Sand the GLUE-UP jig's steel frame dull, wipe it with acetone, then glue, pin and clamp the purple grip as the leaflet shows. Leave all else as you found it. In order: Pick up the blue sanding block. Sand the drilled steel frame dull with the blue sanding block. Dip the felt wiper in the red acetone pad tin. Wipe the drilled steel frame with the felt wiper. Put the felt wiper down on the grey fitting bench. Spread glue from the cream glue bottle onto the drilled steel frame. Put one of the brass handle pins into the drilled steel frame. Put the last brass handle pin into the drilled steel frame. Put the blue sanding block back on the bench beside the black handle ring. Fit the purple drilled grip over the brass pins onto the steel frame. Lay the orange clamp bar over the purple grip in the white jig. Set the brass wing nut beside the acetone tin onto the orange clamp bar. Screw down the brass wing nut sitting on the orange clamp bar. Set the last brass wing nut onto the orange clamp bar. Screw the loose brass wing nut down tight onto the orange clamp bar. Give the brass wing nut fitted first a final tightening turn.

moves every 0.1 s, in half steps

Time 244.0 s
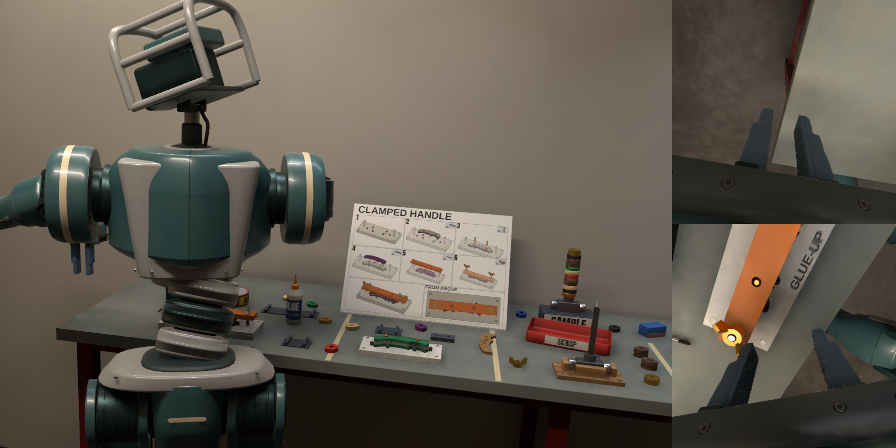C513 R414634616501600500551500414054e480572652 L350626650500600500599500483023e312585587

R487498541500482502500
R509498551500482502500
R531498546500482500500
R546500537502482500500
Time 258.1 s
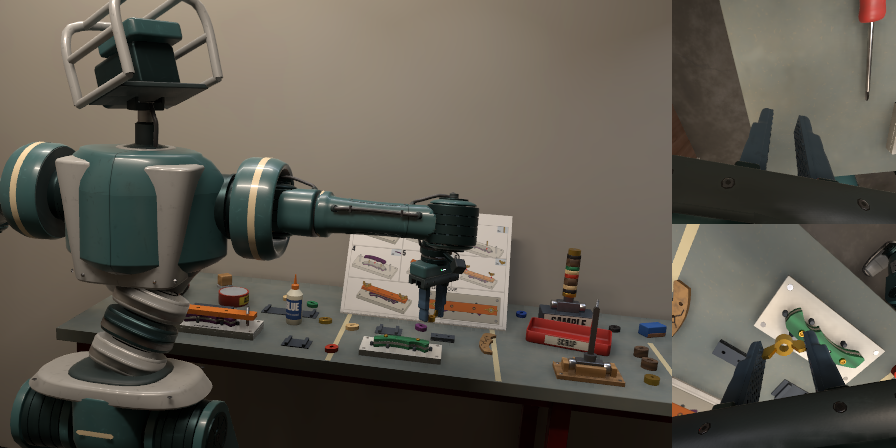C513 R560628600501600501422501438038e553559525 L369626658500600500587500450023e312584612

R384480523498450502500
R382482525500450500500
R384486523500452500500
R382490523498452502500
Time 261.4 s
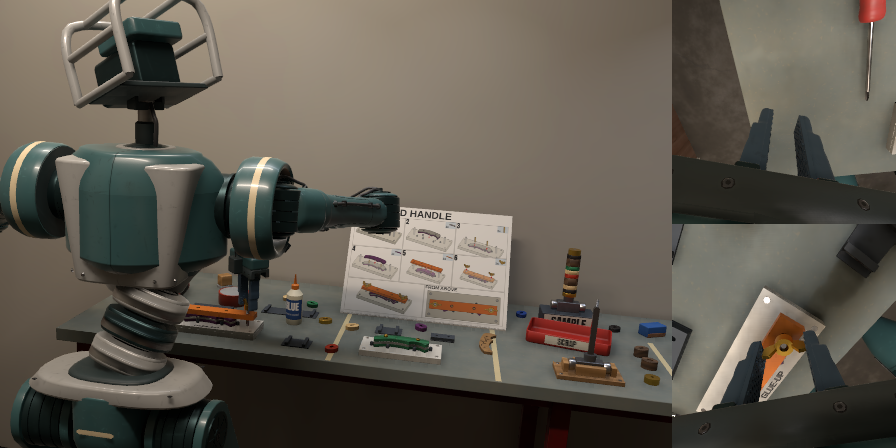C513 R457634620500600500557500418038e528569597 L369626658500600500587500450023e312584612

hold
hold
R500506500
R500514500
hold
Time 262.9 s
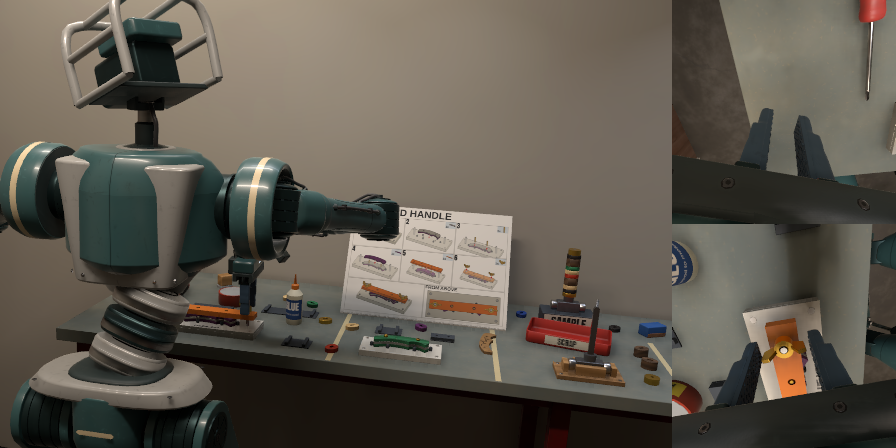C513 R457636620500600500485500401051e528573597 L369626658500600500587500450023e312584612

hold
R500498500
R500490500
R504484500
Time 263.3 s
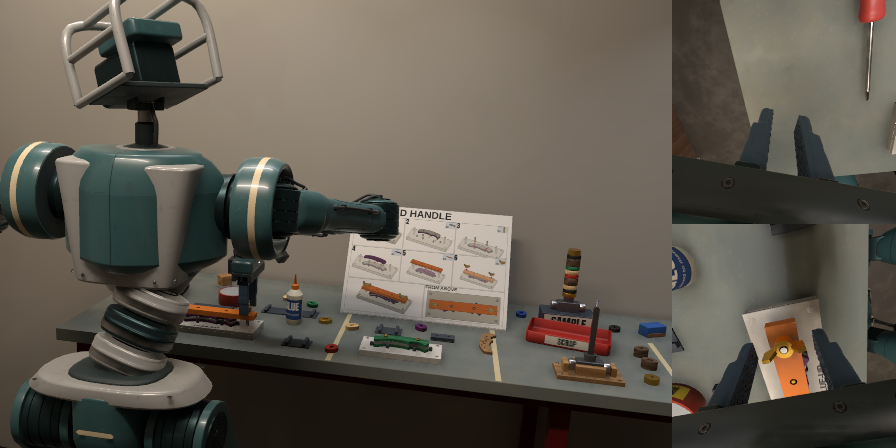C513 R457635620500600500484500401054e528572597 L369626658500600500587500450023e312584612

R520488497
R534496494
R537500480
R530502464
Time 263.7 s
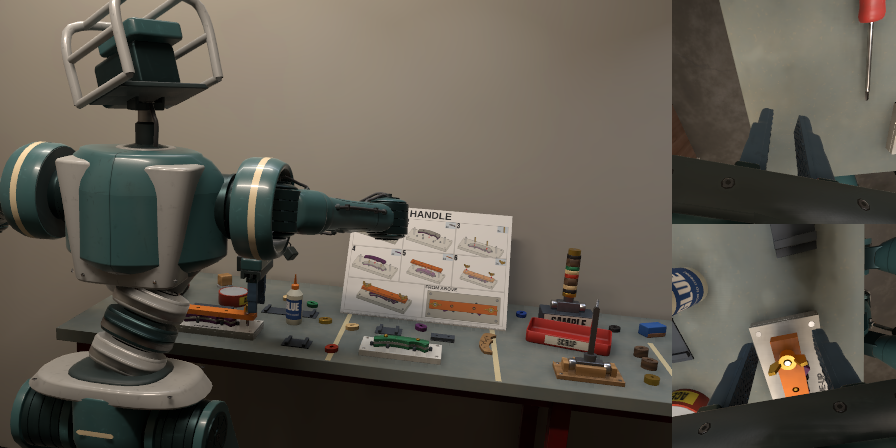C513 R463634618500600500484500401054e533571592 L369626658500600500587500450023e312584612

R511502453
R487500449
R466500460500492500500
R453500477500484500500
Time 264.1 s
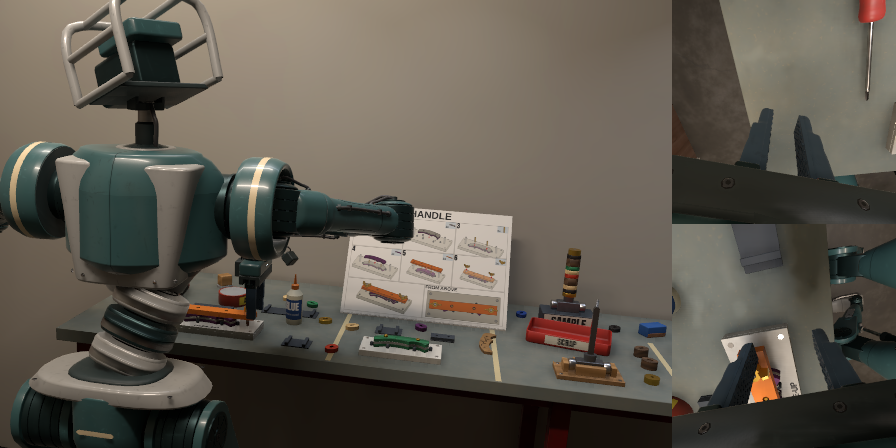C513 R461634608500600501486501401054e534572591 L369626658500600500587500450023e312584612

R452500495498482500500
R453500509498482500500
R462500526500480500500
R484500539500480500500
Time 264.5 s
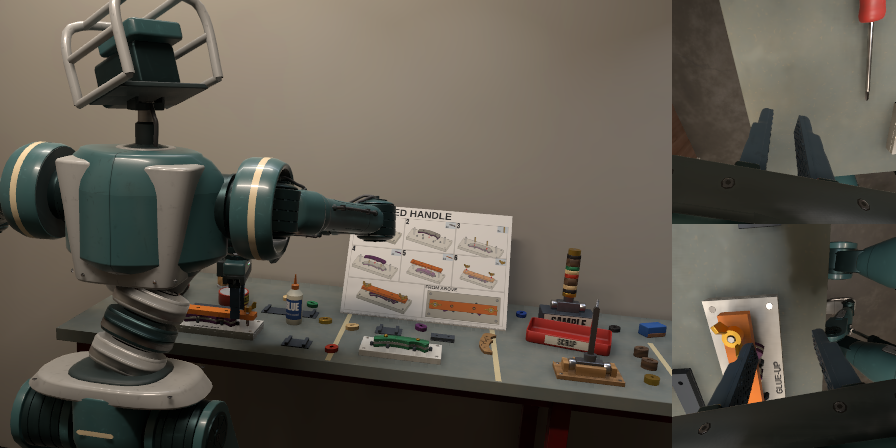C513 R452634610501600500500500400054e525573598 L369626658500600500587500450023e312584612

R509500543500480502500
R532498540502482502500
R549498525502482500500
R558500507502482500500
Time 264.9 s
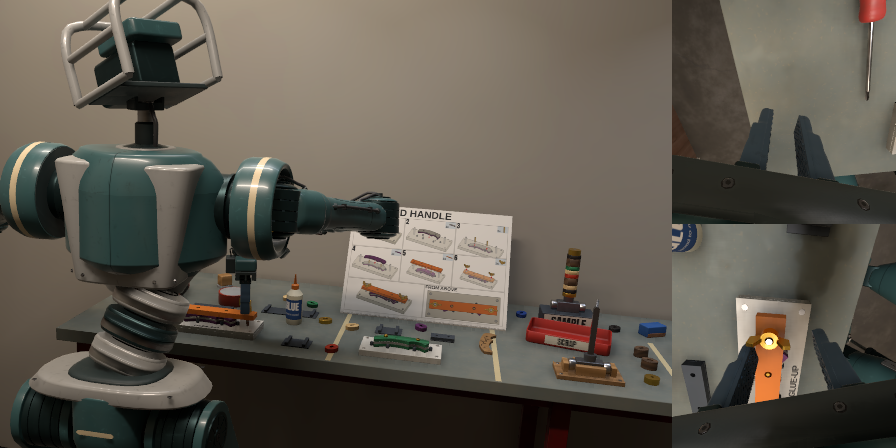C513 R457634617500600500515500401054e529571596 L369626658500600500587500450023e312584612

R553502485500482500500
R538500470500482498500
R512500461500480498500e517492483
R488500459500480500500e500496500
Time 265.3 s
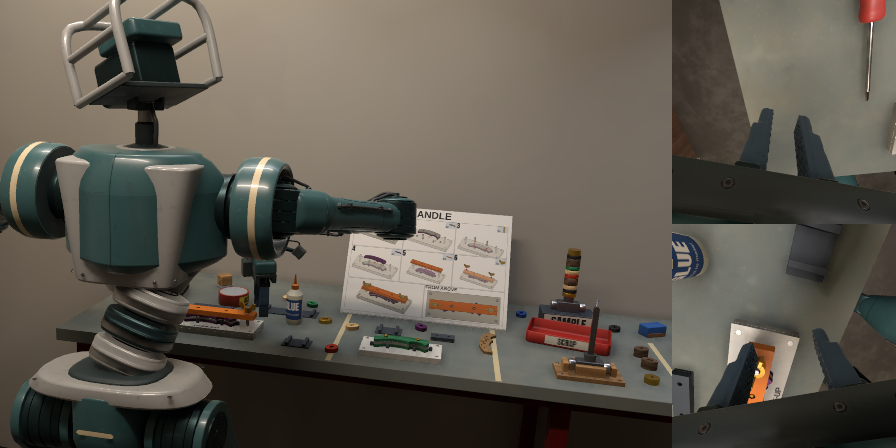C513 R465634612500600501529501404055e536570589 L369626658500600500587500450023e312584612

R468500468498482500500e485502519
R457500481498482500500
R456500503500480500500
R465500524500480500500
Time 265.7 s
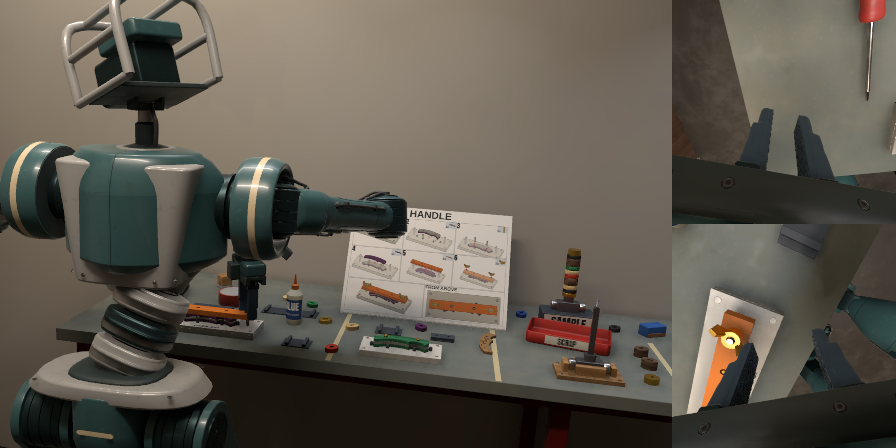C513 R457634608500600500543500410054e531570594 L369626658500600500587500450023e312584612

R486500539500482500500
R507500547500482500500
R529498546500482500500
R546498537500482500500
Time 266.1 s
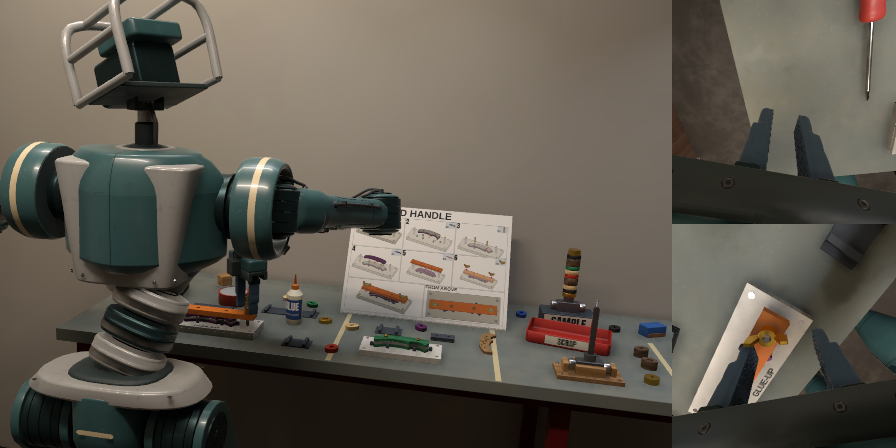C513 R457634616500600500554499416054e529569596 L369626658500600500587500450023e312584612

R553500515502482500500
R549500493502482500500
R532500474500482500500
R512500461498482498500
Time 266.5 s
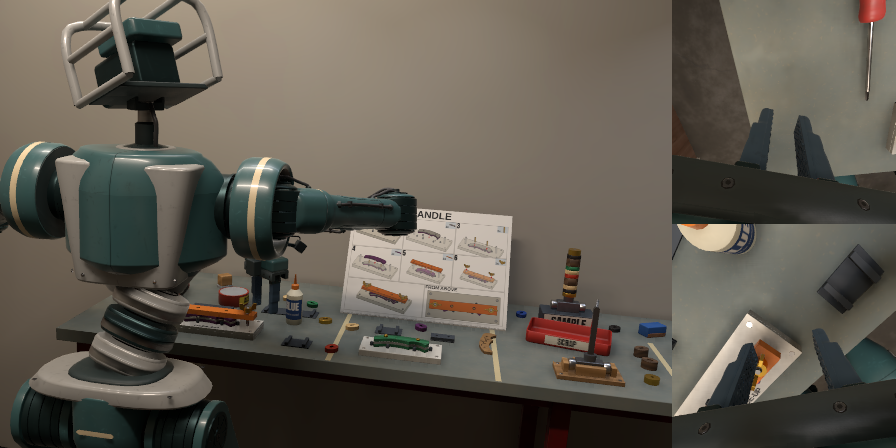C513 R467634617499600501567501426055e537568588 L369626658500600500587500450023e312584612

R491502455498482498500
R472502462500480500500
R459500480500480500500
R456500499500480500500
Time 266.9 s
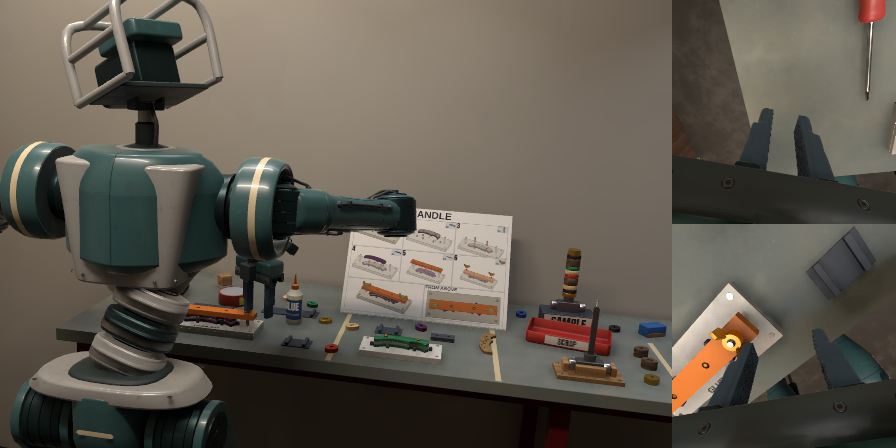C513 R464634610500600500576500435054e535569591 L369626658500600500587500450023e312584612

R466500524500482500500
R482500541500482500500
R503498552500480502500
R523498555500480502500e506484496
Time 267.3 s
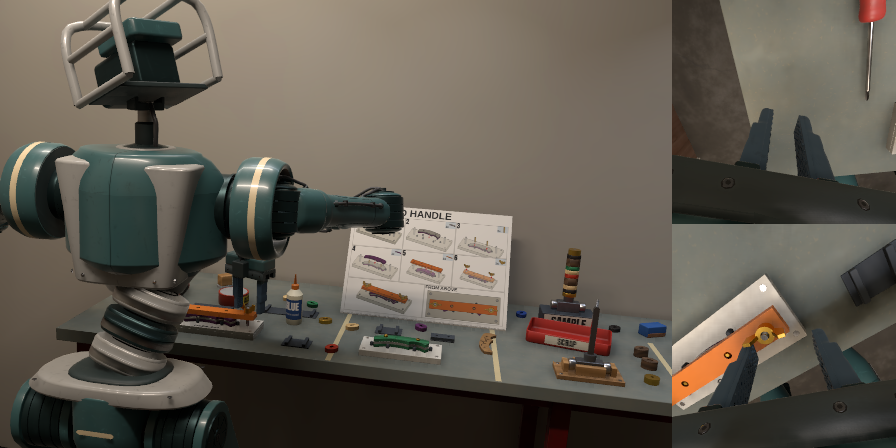C513 R459634617500600500586500449054e530568595 L369626658500600500587500450023e312584612

R540498542500482500500
R549500521502484498500
R542500495502482500500
R532500476500482500500
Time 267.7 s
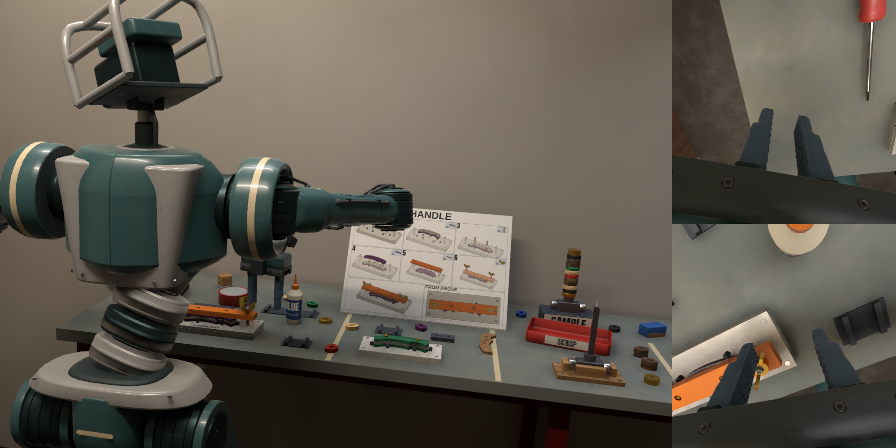C513 R466634622500600500591500459055e535566591 L369626658500600500587500450023e312584612

R514500461500482498500
R497500454500482498500
R476502461498480500500
R462502474498480500500
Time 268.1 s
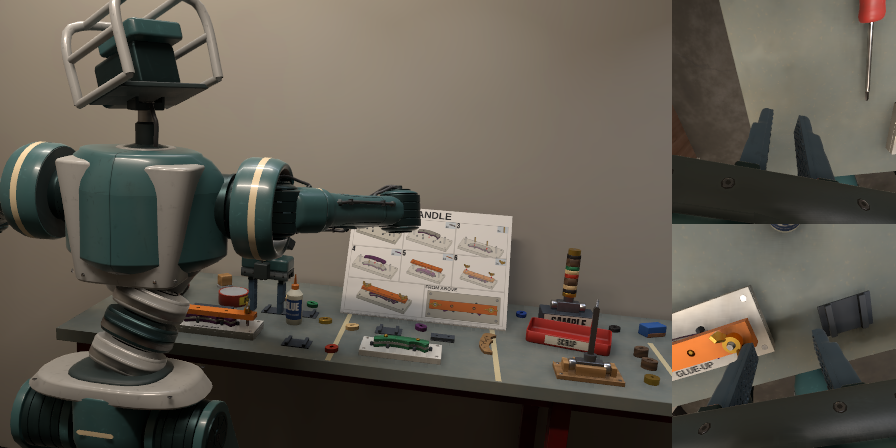C513 R467634613500600500597500475054e537566588 L369626658500600500587500450023e312584612

R458500501500482500500
R462500526500482500500
R475498545500480500500
R493498558500480500500
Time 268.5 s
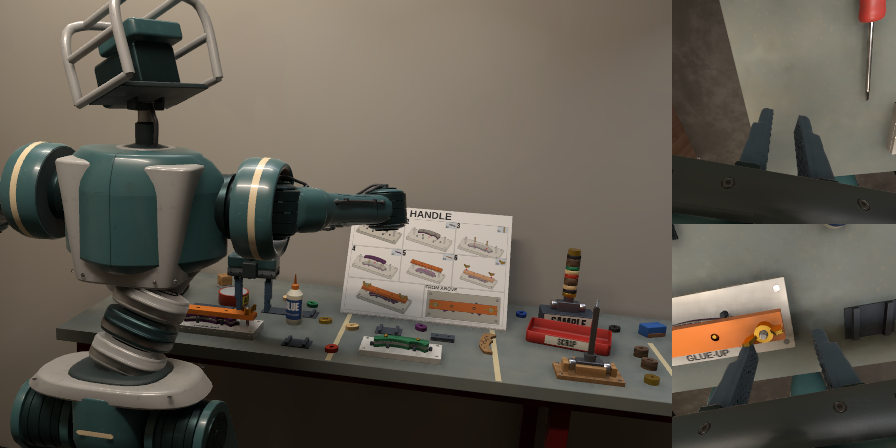C513 R460634617501600500599499489054e531566595 L369626658500600500587500450023e312584612

R515498557500482502500
R525498544500484502500
R501500516502490500500
R471502488
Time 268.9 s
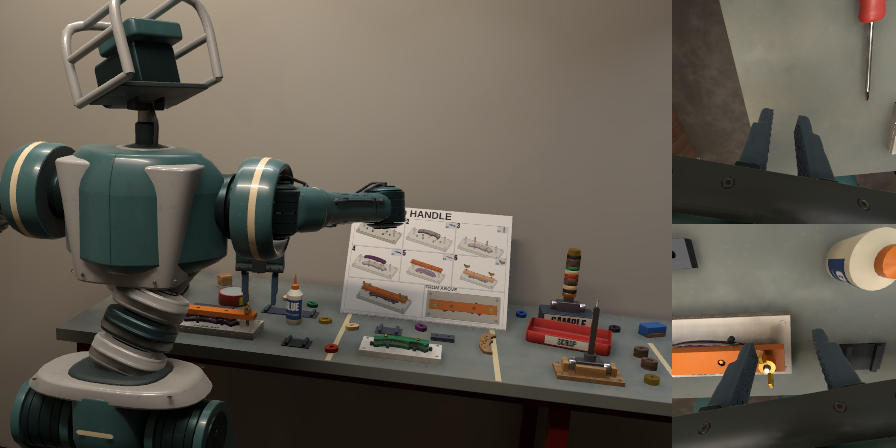C513 R463634626500600500600500500054e530566596 L369626658500600500587500450023e312584612

R468510470
R480516467
R491512477
hold
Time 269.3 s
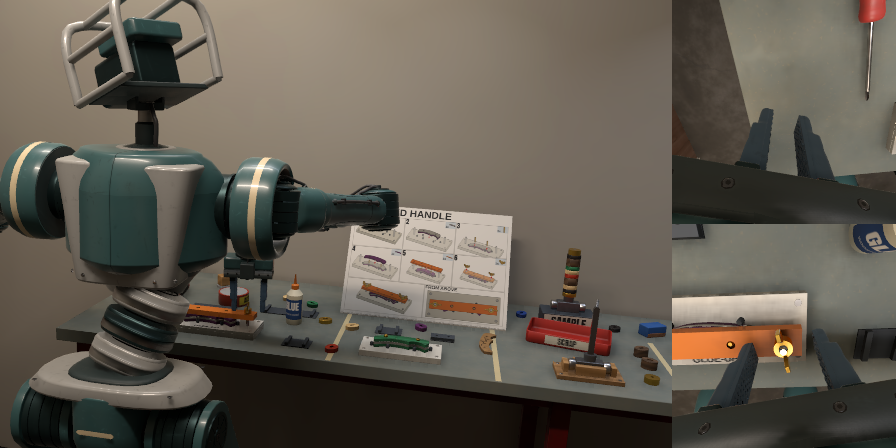C513 R457636620500600501600500501054e528568598 L369626658500600500587500450023e312584612

hold
hold
R500500500500500500492
hold
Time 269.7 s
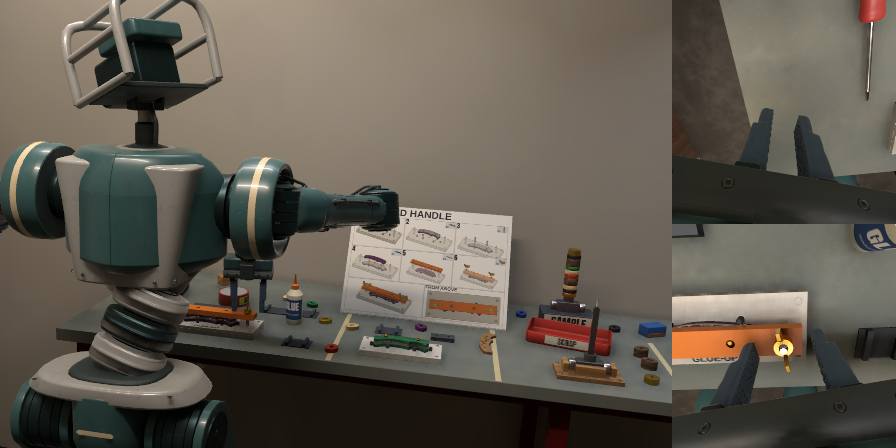C513 R457636620500600500600500501047e528568598 L369626658500600500587500450023e312584612

hold
R500500500500500500492
hold
R500500500500500500492
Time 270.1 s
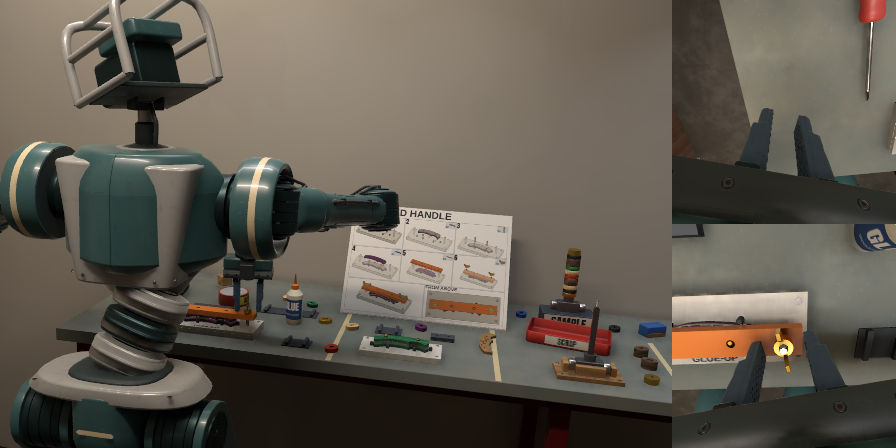C513 R457636620500600500600500501038e528568598 L369626658500600500587500450023e312584612

hold
R500500500500500500492
hold
R500500500500500500492
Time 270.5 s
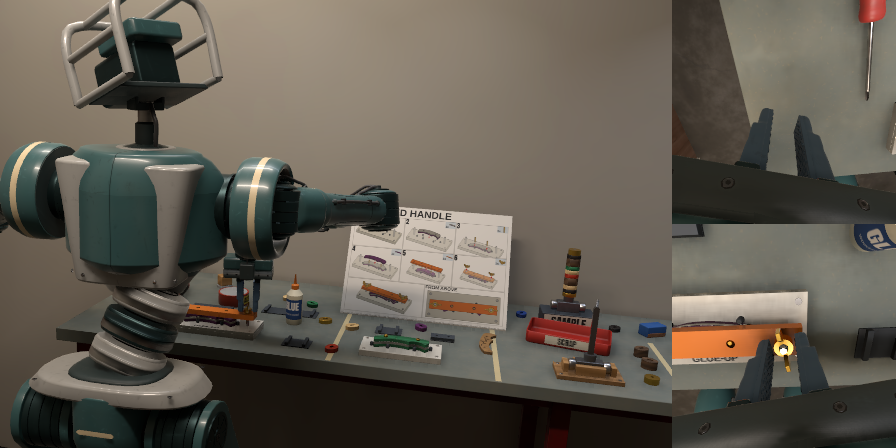C513 R457636620500600500600500501018e528568598 L369626658500600500587500450023e312584612

hold
R500500500500500500492
hold
hold
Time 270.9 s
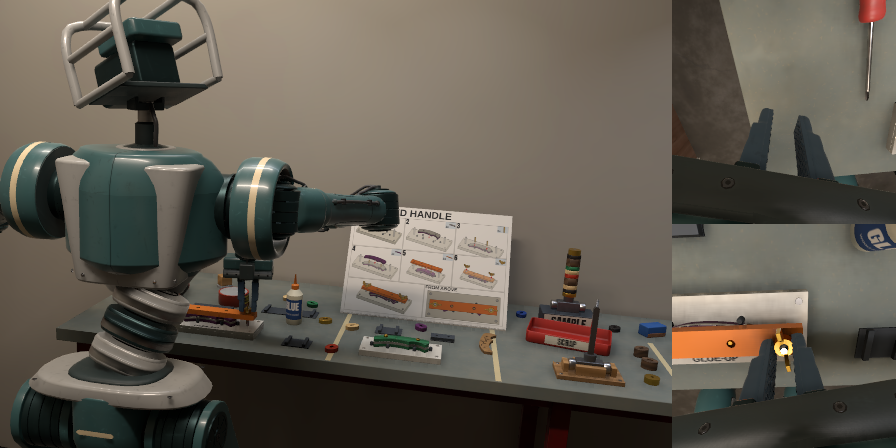C513 R457636620500600500600500501017e528568598 L369626658500600500587500450023e312584612

R500500500500520500500
R500500500500556500500e502498500
R500500500500582502500
R500500500500588502500
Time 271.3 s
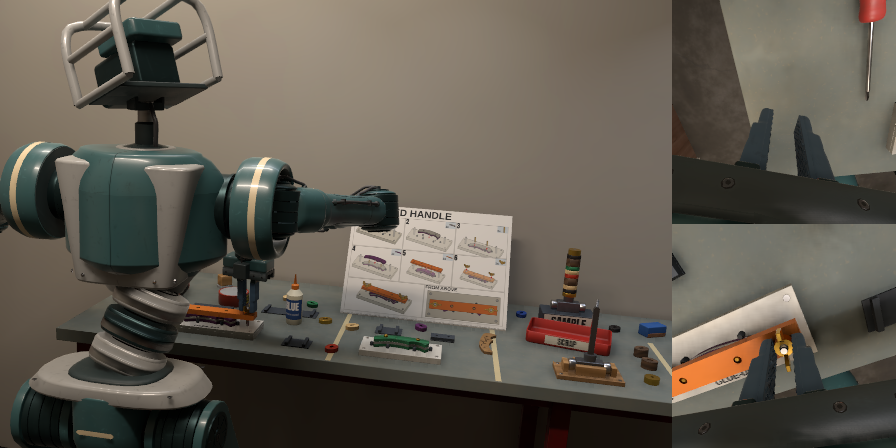C513 R457636620500600500593500465017e528568598 L369626658500600500587500450023e312584612

R500500500500590502500
R500500500500590502500
R500500500500590502500
R500500500500588502500
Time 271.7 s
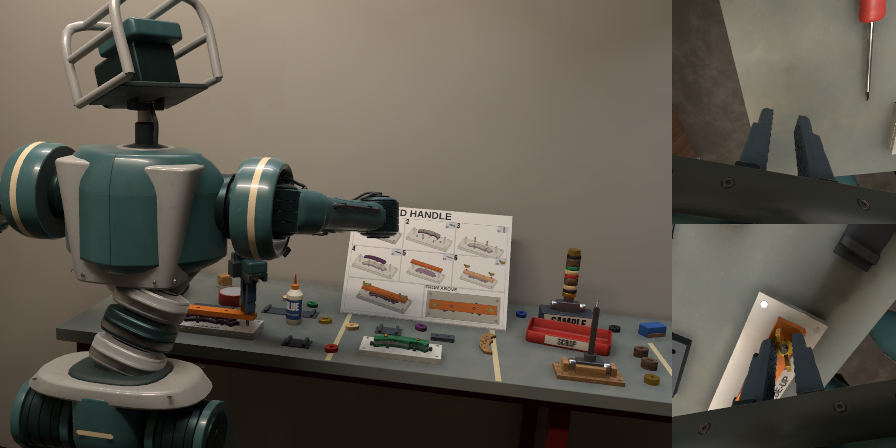C513 R457636620500600500542500409017e528571597 L369626658500600500587500450023e312584612

R500500500502588502500
R500500500502588500500
R500500500500590500500e500510498
R500500500500590502500
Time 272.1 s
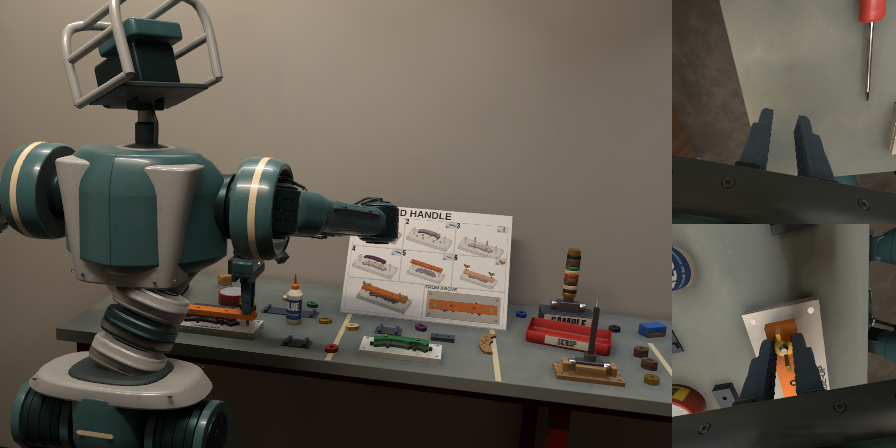C513 R457636620500600500475500403017e528574596 L369626658500600500587500450023e312584612

R500500500500588502500
R500500500500588500500
R500500500500590500500
R500502500500590502500e498508498
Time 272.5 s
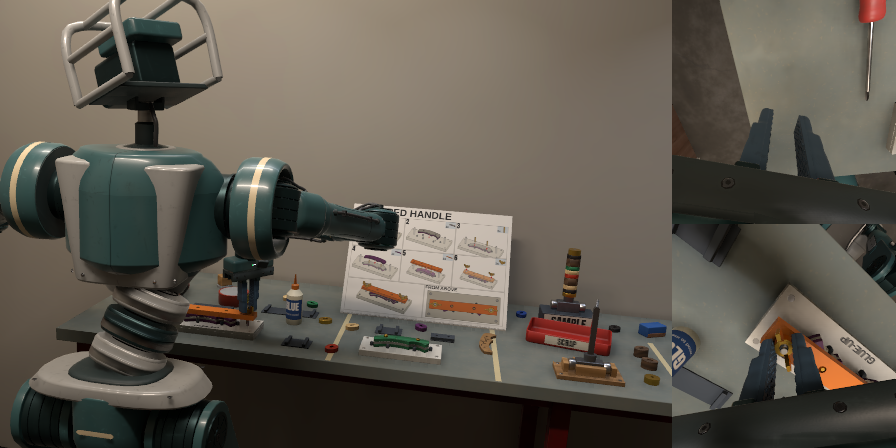C513 R457636620500600500419500441017e528577595 L369626658500600500587500450023e312584612

R500502500502588502500
R502502500500590500500
R502502500500570500500
R502500500500532500500
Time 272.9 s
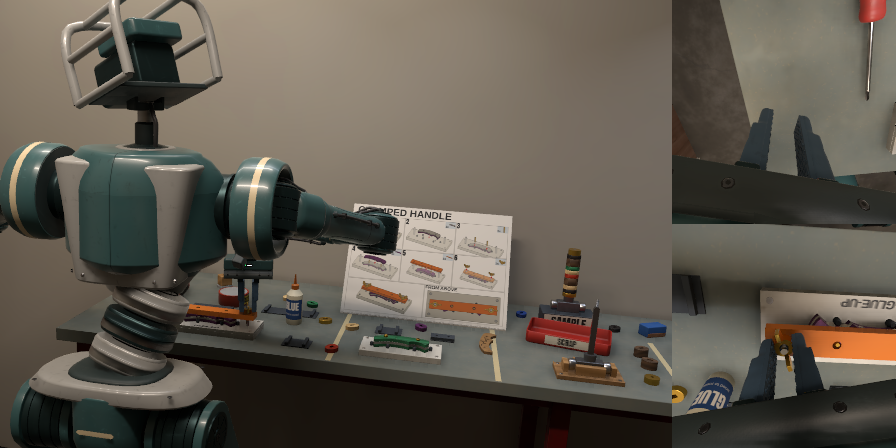C513 R457636620500600500400500492017e528580595 L369626658500600500587500450023e312584612

hold
hold
R502500502500536500500
R502502502500570500500
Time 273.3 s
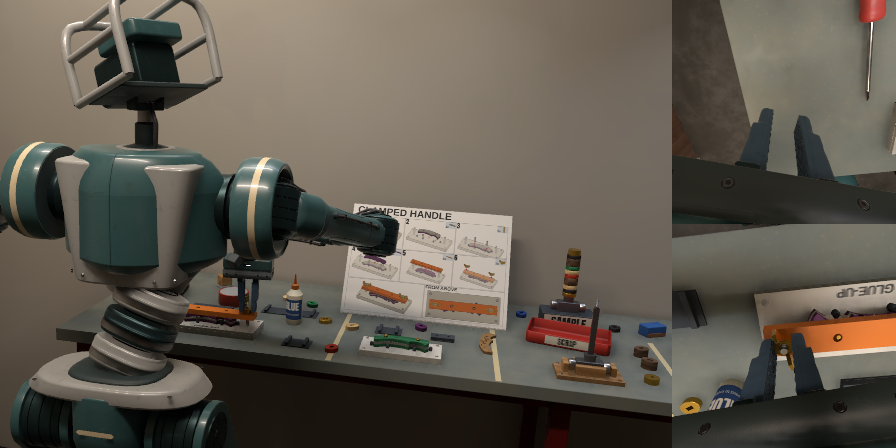C513 R457636620500600500401500513016e528581594 L369626658500600500587500450023e312584612

R502502500500582500500
R500502500500582500500
R500502500500584500500
R500502500500578500500
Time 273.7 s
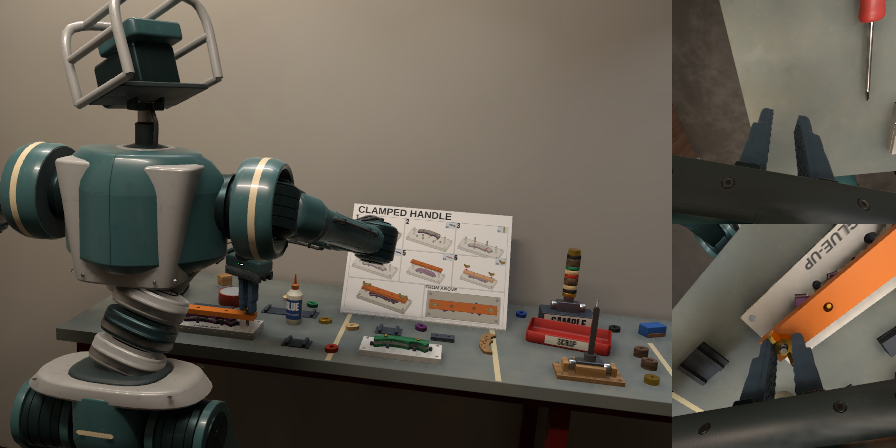C513 R457636620500600500428500569016e527584593 L369626658500600500587500450023e312584612

R500502500500548500500
Re502496500
hold
hold
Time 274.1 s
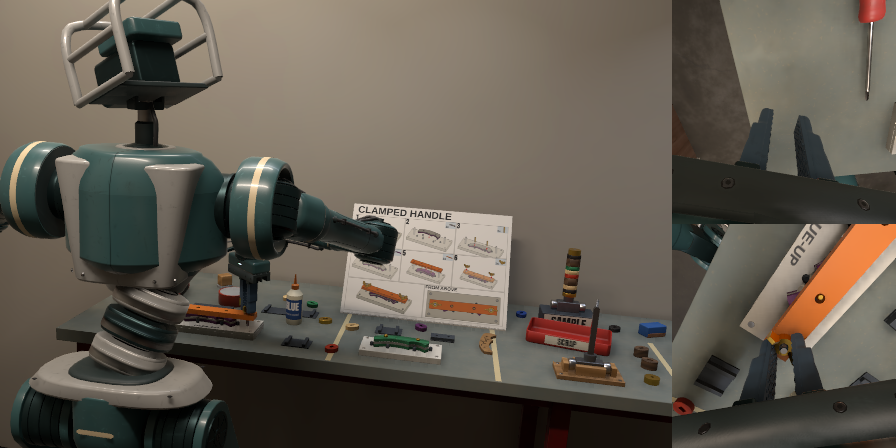C513 R457636620500600500437500578016e527584593 L369626658500600500587500450023e312584612

hold
R500502500500544502500
R500502500500586502500
R500502500500598502500
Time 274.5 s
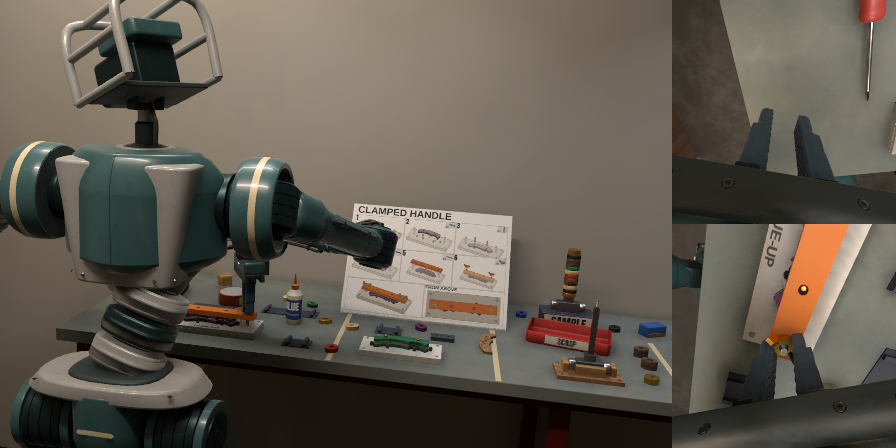C513 R457636620500600500473500596017e527586592 L369626658500600500587500450023e312584612

R500502500502592500500
R500502500502558500500
R500502500500524500500
hold
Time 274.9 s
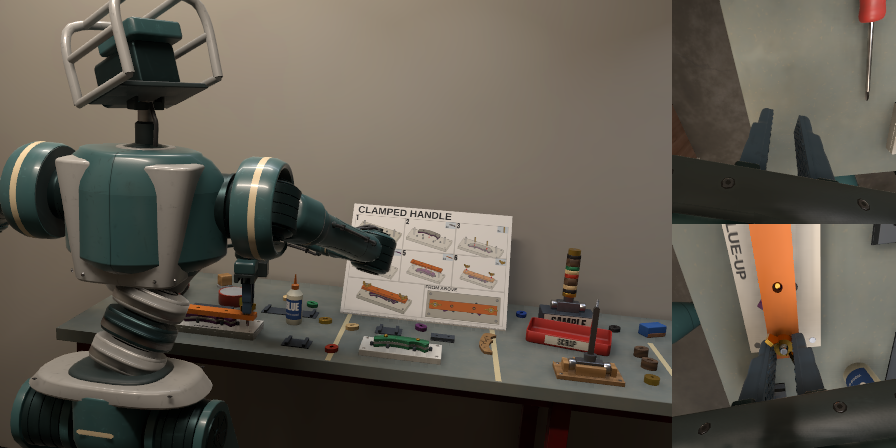C513 R457636620501600500506500600017e526589592 L369626658500600500587500450023e312584612

hold
R502502500500506502537
hold
R500500500
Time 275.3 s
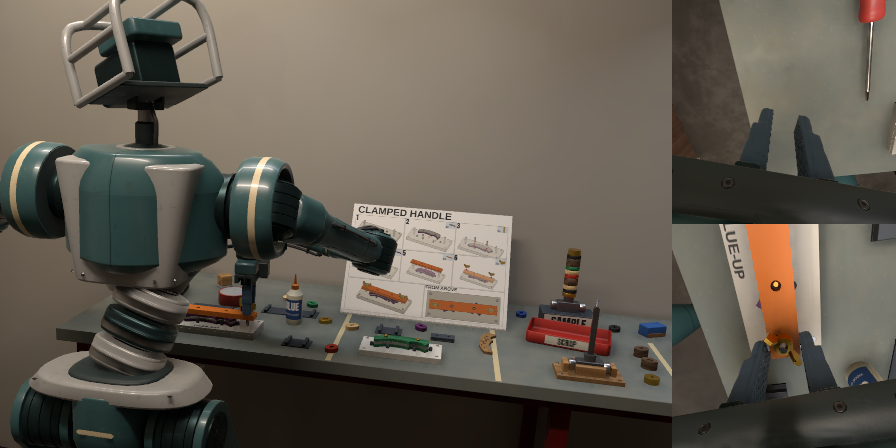C513 R457637620500600500508500600035e526589591 L369626658500600500587500450023e312584612

hold
hold
hold
hold
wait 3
